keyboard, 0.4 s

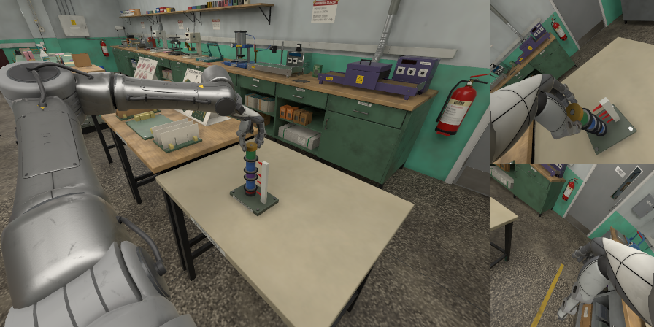R 599 203 21, 0 100 0, 75 0 66, 104, tips 9 -10 133, 25 112 135, 7 113 135, -11 113 131. L 18 333 648, -1 100 0, -77 -1 -64, 35, tips 15 -26 134, 25 -77 135, 6 -78 135, -11 -44 69. Base. Head 49 32. Camera 1311, 0 53 85, 100 0 0

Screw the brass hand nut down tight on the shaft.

L> a1 f1 e44 x15 thumb 0 -1 0 middle 0 1 -1 ring 0 -1 -4 B 0 0 -0.1
